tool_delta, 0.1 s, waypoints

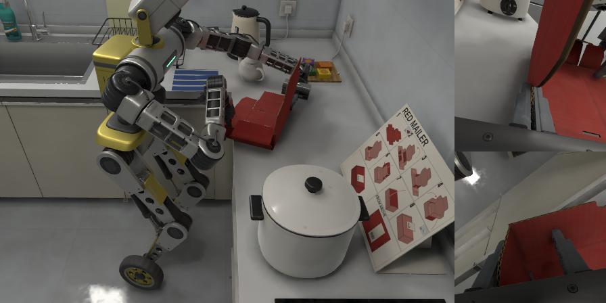R 16 878 1161, 18 98 4, 35 -10 93, 56. L 269 841 1287, -34 26 -90, -94 -6 34, 2. Base. Camera 896, 1 64 77, 100 -2 0

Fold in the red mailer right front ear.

R500532493497500500499 L495502504499499498498 B500500500
